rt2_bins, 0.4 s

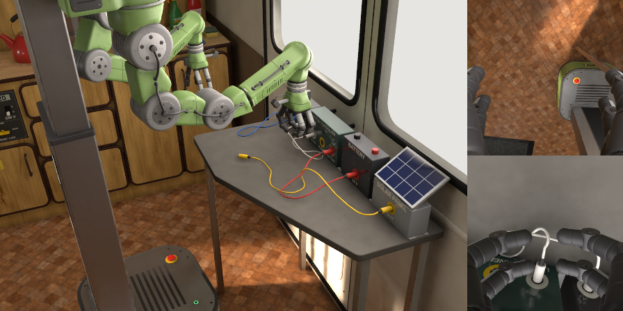R 538 -147 64, -4 -1 -100, -11 99 0, 23, tips 18 -20 131, 18 19 131, -18 19 131, -18 -19 131. L 415 346 74, 0 0 -100, 0 -100 0, 126, tips 18 74 147, 18 -74 147, -18 -74 147, -18 74 147. Base. Camera -199 -1297 802, 35 78 -51, 90 -44 -6

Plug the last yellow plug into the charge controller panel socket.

0 100 127 129 128 126 229 185 128 127 128 128 128 128 128 128 128 128 128 128 128 128 128 128 128 128 0 128 128 128 128 128 128 128 128 128 128 128 128 128 128 128
